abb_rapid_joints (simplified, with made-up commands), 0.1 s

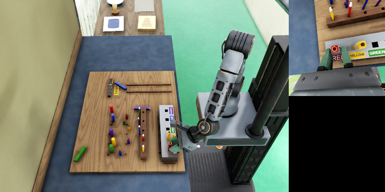R joints -61 12 130 -72 39 121, 349 294 82, 68 -1 -73, -1 -100 0, 27. Torso joints 500. Base. Camera 470 936 1088, 0 -68 -73, -100 1 -1
MoveAbsJ [-61.3,12.0,129.9,-71.5,39.2,120.5], v10, fine, tool0;
g_MoveTo 27.4;
Set_torso [500.4];
Set_base [0.0,0.0,0.0];

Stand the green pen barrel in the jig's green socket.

MoveAbsJ [-61.4,9.7,129.4,-68.4,40.2,116.5], v150, fine, tool0;
